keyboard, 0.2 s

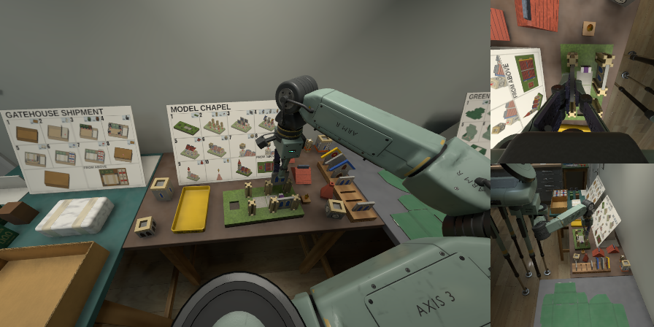R 114 378 368, 1 100 1, 14 1 -99, 6. Base. Head -5 43. Camera 1345, 0 68 73, 100 0 0

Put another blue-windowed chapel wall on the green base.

> f16 x6
